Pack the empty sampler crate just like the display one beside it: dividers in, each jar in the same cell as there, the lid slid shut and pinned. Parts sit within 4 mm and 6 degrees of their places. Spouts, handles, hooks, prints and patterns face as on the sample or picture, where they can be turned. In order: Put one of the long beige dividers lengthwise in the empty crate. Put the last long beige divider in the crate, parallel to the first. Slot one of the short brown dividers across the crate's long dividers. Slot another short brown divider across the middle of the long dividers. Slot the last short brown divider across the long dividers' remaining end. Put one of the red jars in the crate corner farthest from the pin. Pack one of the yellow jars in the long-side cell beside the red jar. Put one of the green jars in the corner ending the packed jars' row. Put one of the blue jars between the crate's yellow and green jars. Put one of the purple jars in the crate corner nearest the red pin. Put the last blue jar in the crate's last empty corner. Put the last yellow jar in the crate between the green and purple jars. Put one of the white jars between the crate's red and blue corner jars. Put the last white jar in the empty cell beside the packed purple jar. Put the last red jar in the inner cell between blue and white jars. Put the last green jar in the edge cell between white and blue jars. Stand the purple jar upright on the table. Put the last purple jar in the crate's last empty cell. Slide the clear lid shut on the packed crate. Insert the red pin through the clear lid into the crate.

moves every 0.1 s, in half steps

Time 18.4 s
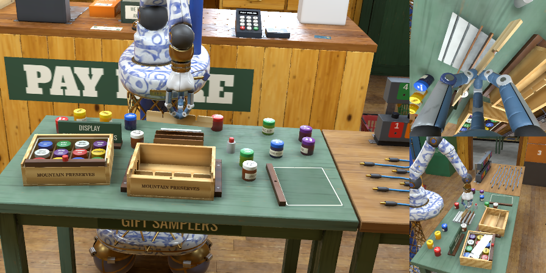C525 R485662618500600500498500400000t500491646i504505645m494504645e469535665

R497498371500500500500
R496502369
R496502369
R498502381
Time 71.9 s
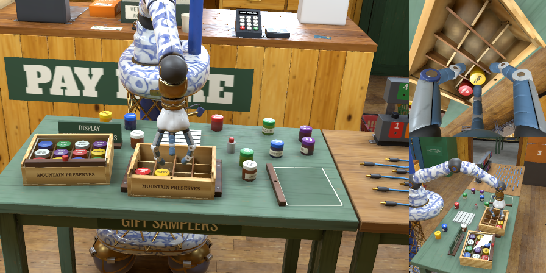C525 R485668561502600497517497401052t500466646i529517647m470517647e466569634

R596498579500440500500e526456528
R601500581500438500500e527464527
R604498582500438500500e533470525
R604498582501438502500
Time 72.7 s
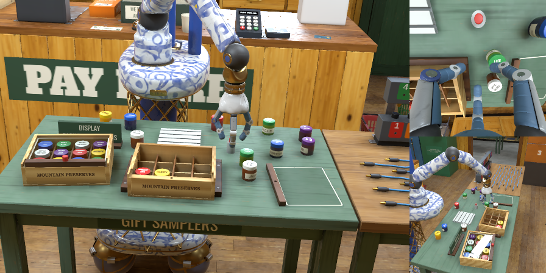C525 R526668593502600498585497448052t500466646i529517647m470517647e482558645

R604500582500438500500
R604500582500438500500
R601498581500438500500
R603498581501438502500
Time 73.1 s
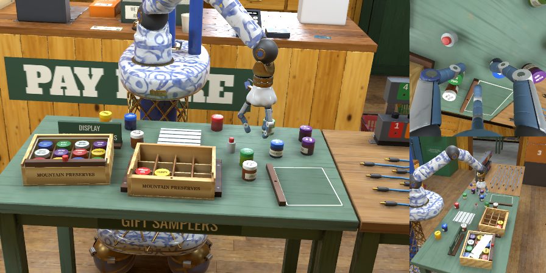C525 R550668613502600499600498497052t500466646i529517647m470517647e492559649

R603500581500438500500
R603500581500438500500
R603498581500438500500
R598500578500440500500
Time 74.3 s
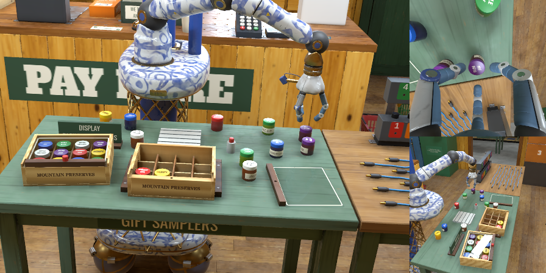C525 R590668644500600500569500572052t500466646i529517647m470517647e517575661

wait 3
R502500499
R503502497500498500500
R505508496
R506516494
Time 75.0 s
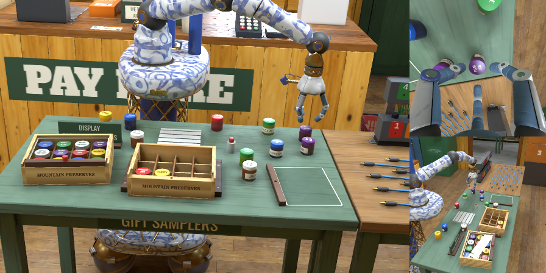C525 R591669643500600500569500572052t500466646i529517647m470517647e517576661

R505526496
R501534497
R500534500
R498530501t500502501i497498500m503498500
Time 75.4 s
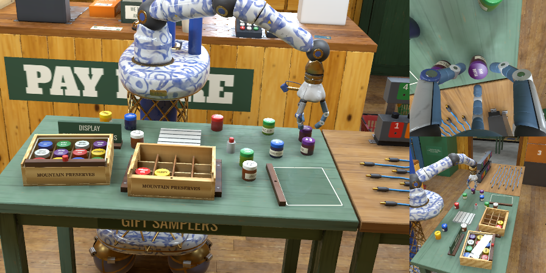C525 R592675643500600500569500573052t500466646i529517647m470517647e519581661

R500520500t500504501i495497500m505497500
R500512500t500504501m505497500
Rt500505500i496498500m505497500
Rt500507498i492496497m508496497
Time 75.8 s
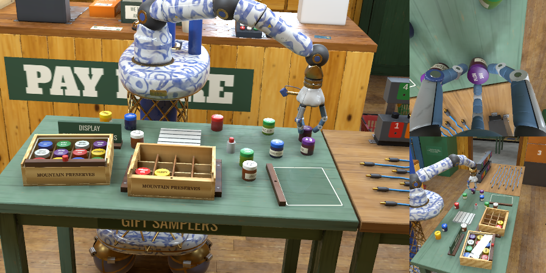C525 R592678643500600500569500573042t500471647i525514647m475514647e520583661

Rt500512496i485491494m514492494
Rt500506498i492495497m508496497
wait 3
R498498501
hold
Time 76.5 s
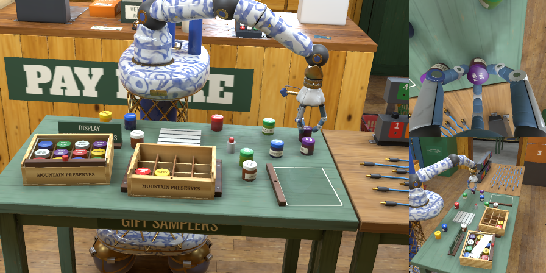C525 R592678643500600500569500573038t500473647i523513646m477513646e520582661

hold
R500498500t500505498m506496498
hold
R500494500i493496498
R500488500i493496497m507496497
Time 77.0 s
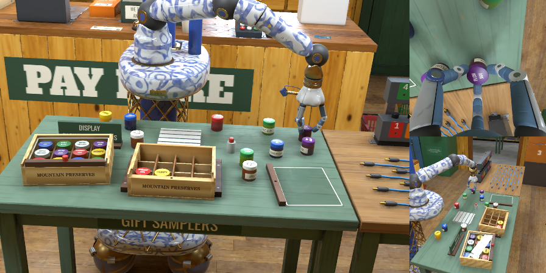C525 R592678643500600500569500573038t500473646i523514646m476513646e519582661

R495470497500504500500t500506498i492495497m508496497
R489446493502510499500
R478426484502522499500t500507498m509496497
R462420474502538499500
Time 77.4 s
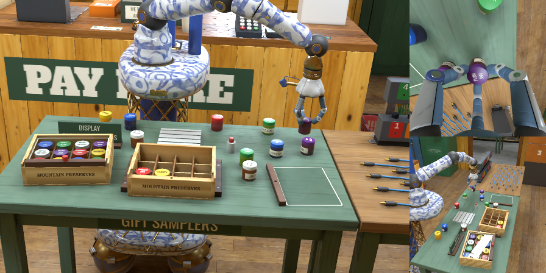C525 R590668641501600500575499567038t500473646i523514646m477513646e516575660

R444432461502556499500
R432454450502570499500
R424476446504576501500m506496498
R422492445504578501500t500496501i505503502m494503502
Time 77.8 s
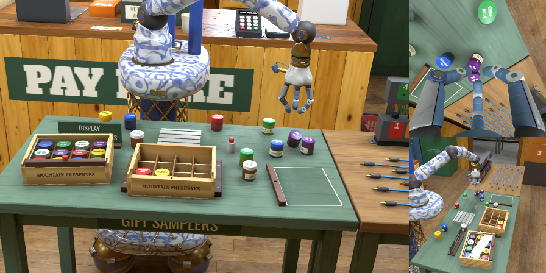C525 R578658633502600501595498532024t500479645i517510644m484510644e505562657

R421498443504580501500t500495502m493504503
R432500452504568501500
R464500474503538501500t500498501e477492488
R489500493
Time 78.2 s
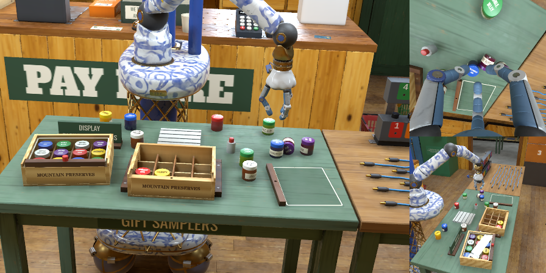C525 R563657623504600503598497481035t500474646i522513646m478513647e497557655

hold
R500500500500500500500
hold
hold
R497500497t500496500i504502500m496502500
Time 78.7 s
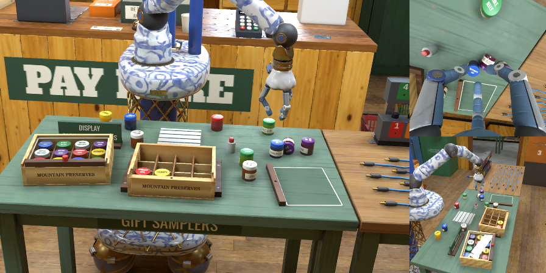C525 R563657622503600503598497479036t500474647i523513646m478513647e497557654

R491502492500504500500t500492500i507504500m493504500
R476508476500512500500
R462516460499518503500
R443524438499526503500
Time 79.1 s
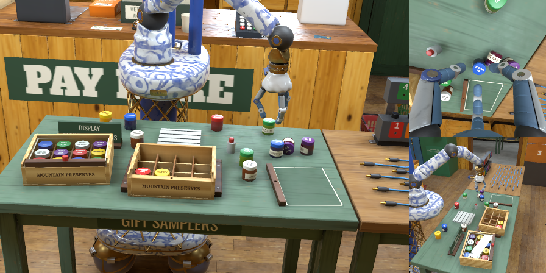C525 R558659618503600502596498472051t500466647i529517646m471517647e495558653

R430530424499532503500
R424530419499534504500
R428528424497532505500
R443524438497526503500
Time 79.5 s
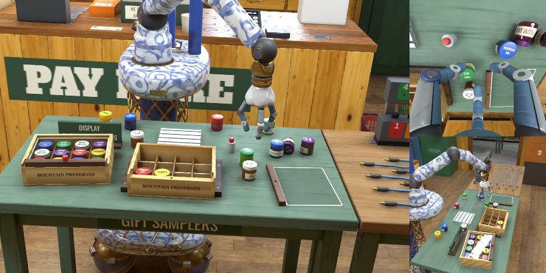C525 R543665601501600501587500450052t500466647i529517646m471517647e490561647

R459518456496520501500
R477508474498512501500
R488504489
hold
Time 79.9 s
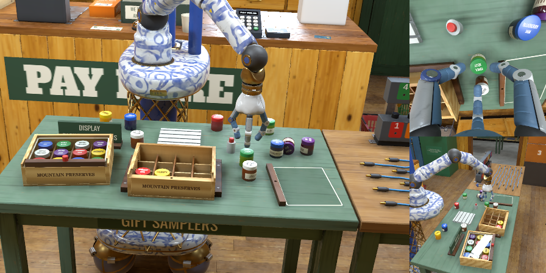C525 R537668595500600500581500442052t500466647i529517646m471517647e488563645

hold
hold
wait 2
R502500499
R504502499
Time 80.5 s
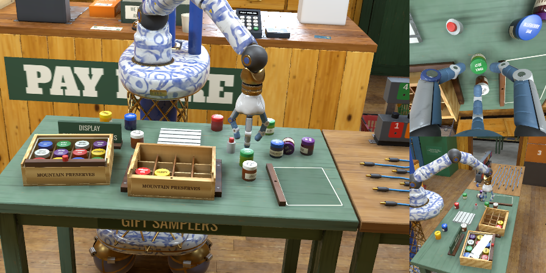C525 R537668595500600500581500442052t500466647i529517646m471517647e488563645

R504508499500502500500
R504516499
R502524499
R500530500
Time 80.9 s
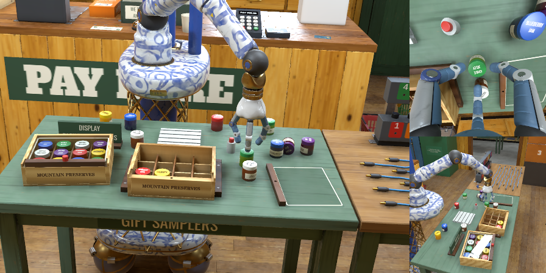C525 R538672595500600500581500441052t500466647i529517646m471517647e490566644

R498532501
R497528499t500503500i498499500m503498500
R500520500t500505500i496498500m504497500
R500510500t500505500m504497500
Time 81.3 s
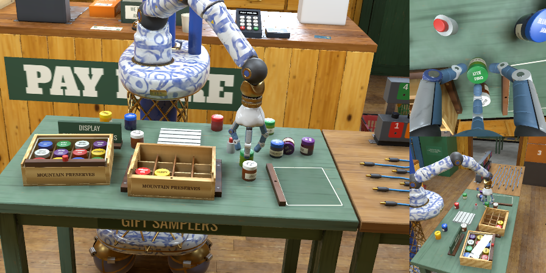C525 R538678595500600500581500441046t500469647i527516646m473515647e491569642

Rt500505500i496498500m504498500
Rt500501500i499499500m501500500
Rt500506498i494496498m507496497
Rt500511496i487492495m515491494
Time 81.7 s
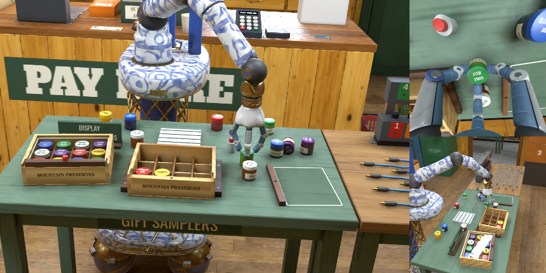C525 R538678595500600500581500441040t500472647i524514646m476514646e491569642

Rt500514495i483491493m518489492
R500492500i485492494m516490493
R500482500500502500500t500511496i487494495m514491494
R497458497500508500500t500508497i491496497m510493496
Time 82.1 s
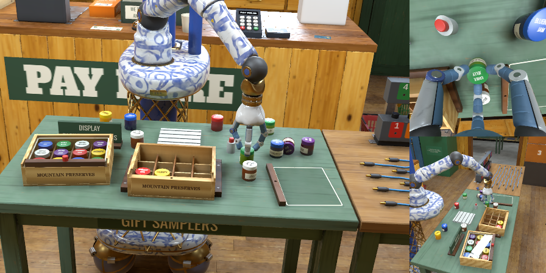C525 R538676594500600500581500441037t500473646i523513646m477514646e490568643

R492436494500516500500t500506498i494497498m507495497
R487422485500534500500m507494497
R481424479500550500500i492496497m508494497
R476444472499564498500t500508497m510493496
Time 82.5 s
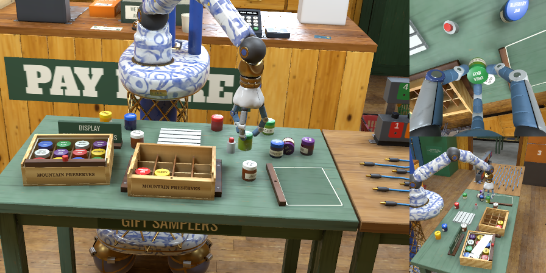C525 R535662592501600500565499424038t500473646i523513646m477514646e488561646

R471468469499574498500i491495496
R471486467499580498500
R470496465499580498500
R468500466499580498500
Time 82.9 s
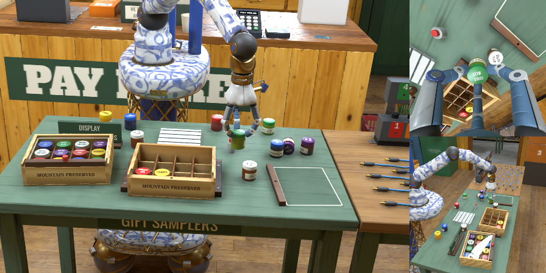C525 R528658584502600498507498400037t500473646i523513646m476514646e487559647

R468500466499580498500
R471500467501580497500
R471500467501580497500
R470500465501580496500
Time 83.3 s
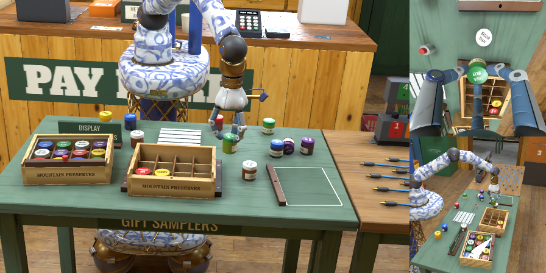C525 R522658577503600498450500413037t500473646i523513646m476514646e487561645

R468498466501580496500
R468498466501580496500
R471498467501580497500
R471500467501580497500
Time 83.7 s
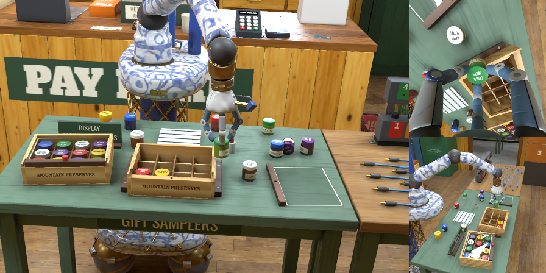C525 R516658571505600497414502450037t500473646i523513646m476514646e487564643

R470500465503580495500
R468500466503580495500
R469500468503580495500
R469498468503582495500m510492496
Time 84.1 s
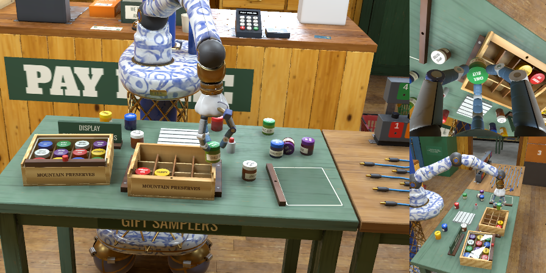C525 R509658563507600495401507514037t500473646i523513646m476514646e486568641

R469498468503580495500
R471498467503574495500
R474500472503566495500
R480498477503552495500
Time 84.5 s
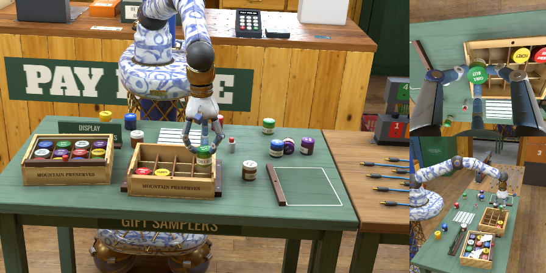C525 R503658556508600494422510561037t500473646i523513645m476513646e485573638

R487500485501536497500
R491498492502520499500
R497498497500508500500
hold
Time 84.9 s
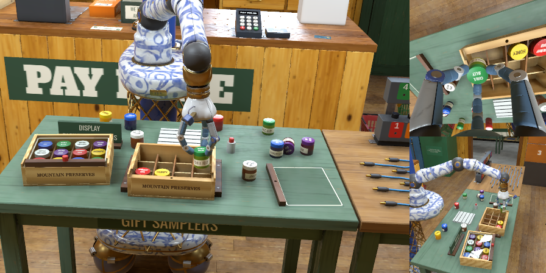C525 R502657555508599494430510571037t500473646i523513645m476513646e484576636

R500500500500502500500
hold
hold
hold
R501498502
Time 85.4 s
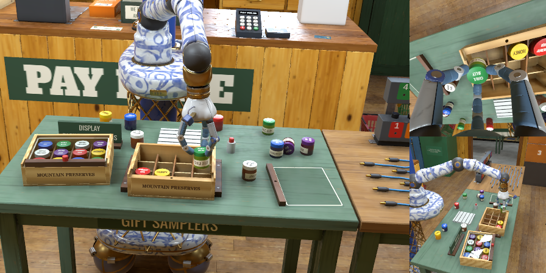C525 R502658555508600494431510572037t500473646i523513645m476513646e484576636

R501502502499500498500
R501512502497500499500
R501524502497500499500
R503540501
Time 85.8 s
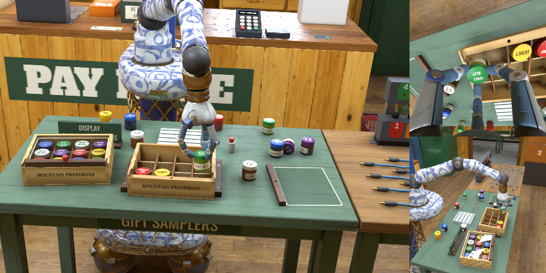C525 R502661555509599493431511572037t500473646i523513645m476513646e484575637

R500552500
R500554500
R499550503
R498538501
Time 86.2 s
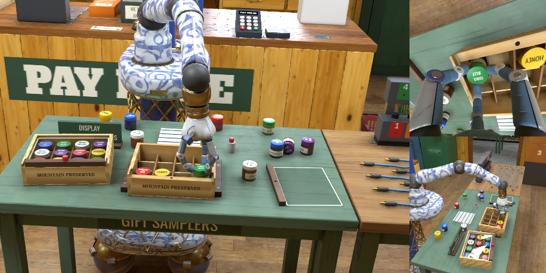C525 R502673555509599493431511572037t500473646i523513645m476513646e485581635

R500528500t500507498i494496498m508494497
R500516500t500502499i498499499m503498499
R500508500t500499500i501500500m499500500
Rt500499500i501501500m499501500
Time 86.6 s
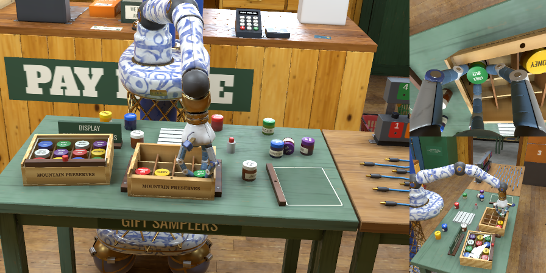C525 R502676555509599493431512571040t500471647i524513646m475514647e485584634

Rt500498500i502501500m498501500
Rt500498500i502501500m498501500
Rt500498500
Rt500498500
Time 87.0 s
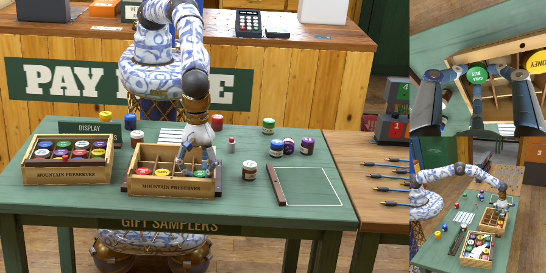C525 R502676555509599493431511571044t500470646i526515646m473515647e485584634

Rt500498500
Rt500497500
R500494500
R500486500
R500472500t500495500i502502500m498502500
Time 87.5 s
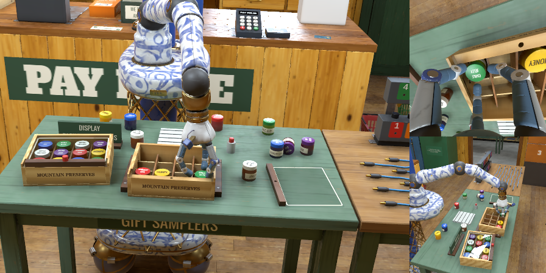C525 R502674555509599492431512571046t500468646i526515646m473515647e485583634

R501460502500498500500i503502501
R509460510498490501500t500499501i503502501m498502500
R522476522498478501500
R539490538498462501500t500501500
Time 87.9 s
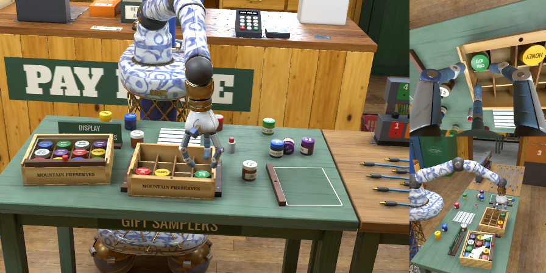C525 R505668558509599492423512563052t500465647i529517647m471517647e486576637

R557498553498444501500
R569498566496432501500
R576498573497424503500i501500500
R579498576497420503500
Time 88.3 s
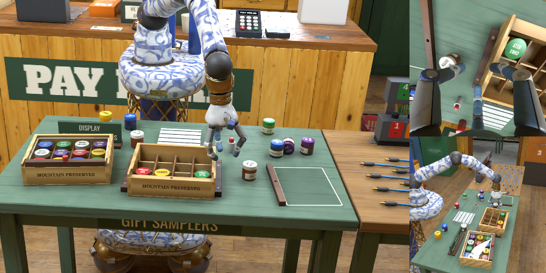C525 R520667572511599495402512517052t500466646i529517647m471517647e490568643

R579500576497420503500e518474524
R579498578497420503500
R579498578497420505500
R581498577498420507500
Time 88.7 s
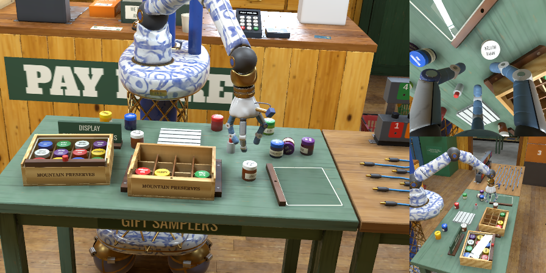C525 R535667586510599498406508466052t500466646i530517647m471517647e495563649

R581500577498420507500
R579500576498420507500
R579500576498420507500
R572500569500428506500
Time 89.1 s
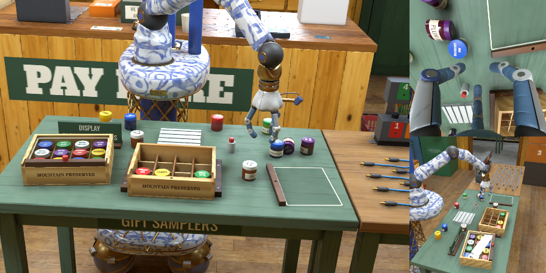C525 R552667602504600500441502419052t500466646i530517647m471517647e503563654

R563502560500438506500
R546502544499452504500
R530502528499470503500
R515500514501486502500
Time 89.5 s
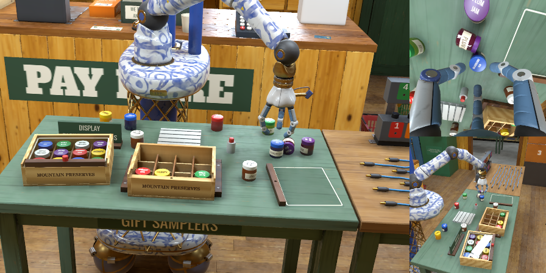C525 R562668612500600500473500404052t500466646i530517647m471517647e508565658

R506500505500494500500
hold
hold
hold
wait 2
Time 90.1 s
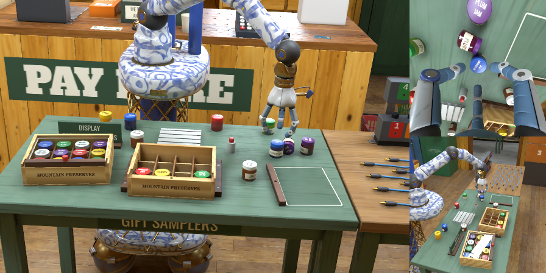C525 R563668613500600500476500403052t500466646i530517647m471517647e509565658

hold
R500500500
R500502500
R502510499
R502520499501500502500
R500528500
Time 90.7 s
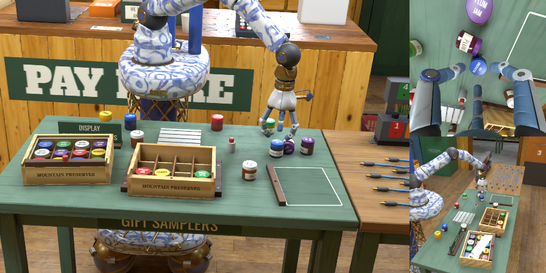C525 R564671613500600500476500403052t500466646i530517647m471517647e509567658

R500532500
R498532501
R500528500t500502500i497499500m503499500
R500520500t500504500i495498500m504497500
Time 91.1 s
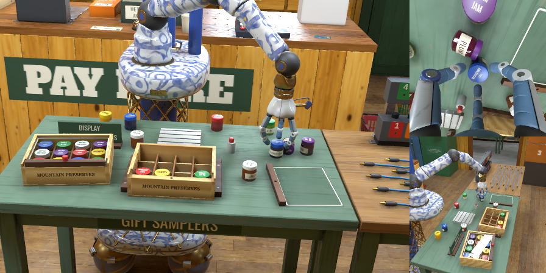C525 R564677613499600500476500403050t500467646i528516647m472517647e511571657

R500510500t500504500m504497500
R500502500t500504500i496497500m504497500
Rt500504500i497498500
Rt500505499i493496498m507496498
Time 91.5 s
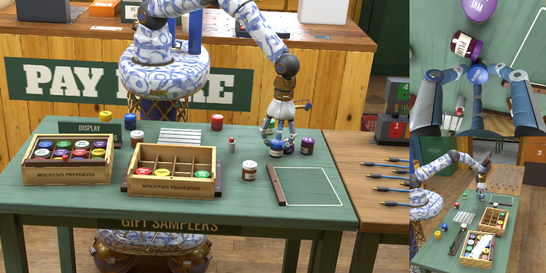C525 R564678613500600500476500403040t500472646i524514647m475514647e511572656

Rt500510497i486492494m514492494
Rt500510496i485491493m516492493
R500494500t500509496i487493494m513493494
R497482499t500507497i489494495m511494495
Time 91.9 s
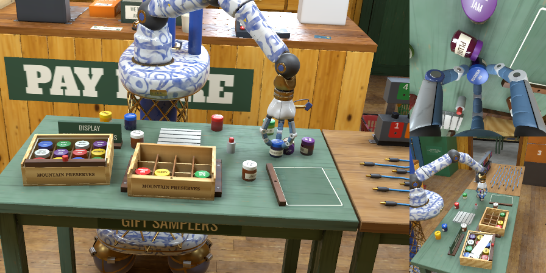C525 R564677613500600500476500403037t500473646i523513646m477513646e511572656

R492458494
R481434485t500508497i488494495m512494495
R461418468500498500500t500510496i486493494m514493494
R441414452500494500500
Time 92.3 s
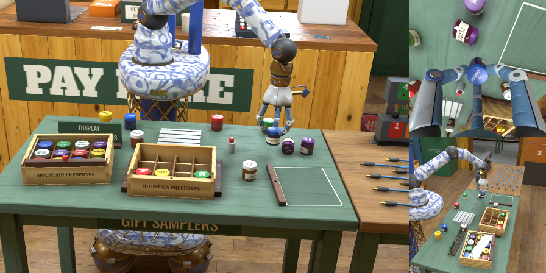C525 R558663608500600500477500403037t500473646i523513646m477513646e506564657

R421432437500492500500i486492494
R407456427500492500500t500510496i485492493m515492493
R399478421498492501500t500511496
R396492418498490501500
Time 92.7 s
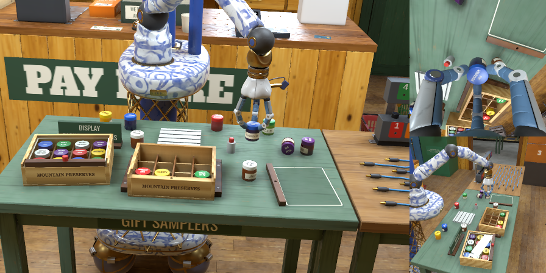C525 R538655592500600499483499401037t500473645i523513646m477513646e494558652

R396498418498490501500
R396500418500490500500
R396500418498492501500
R397500419498492501500
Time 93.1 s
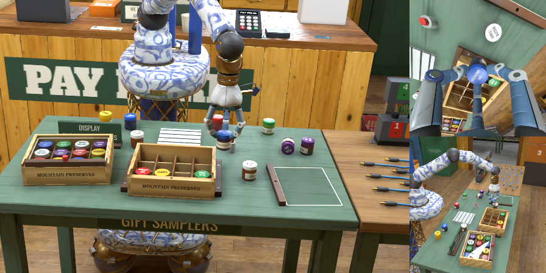C525 R518655577500600499489499401037t500473645i523513646m477513646e483561644

R399500419498490501500
R401504420498490501500
R411508430498492501500
R425510442498494501500
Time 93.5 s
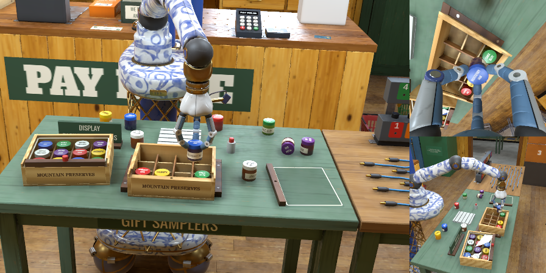C525 R496656559500600498496498400037t500473645i523513646m477513646e474569636

R449508459498496501500
R469508476
R486504490
R494500495
